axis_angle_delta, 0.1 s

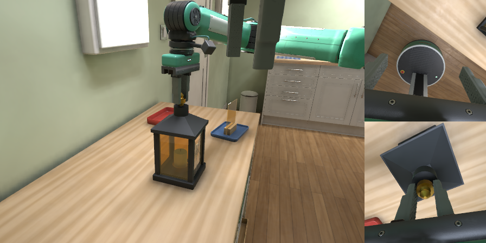R 640 -275 249, 1 0 -100, 64 77 0, 25. L 577 50 403, 0 0 -100, 0 -100 0, 110. Camera 686 372 434, -7 -93 -37, -100 7 1

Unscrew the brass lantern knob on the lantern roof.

right position: -0.2 0.0 0.0; rotation: -0.01 0.02 1.00 27.5; gripper: 1.5
left position: -0.1 0.0 0.0; rotation: -0.45 -0.88 -0.16 0.1
